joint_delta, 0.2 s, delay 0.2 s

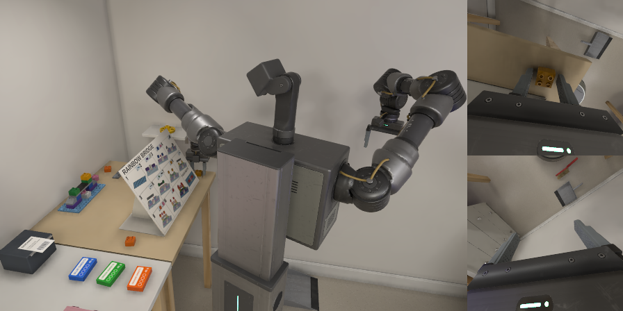R joints 130 18 -122 87 -74 38 153, 563 -205 277, 0 0 -100, 0 100 0, 110. L joints -30 113 -10 113 -45 4 -35, 333 571 16, 0 0 -100, 44 -90 0, 48. Torso joints 670. Base. Camera -767 -365 833, 75 49 -45, 56 -83 1

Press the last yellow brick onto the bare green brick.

L502501499500499501500452 B500500500
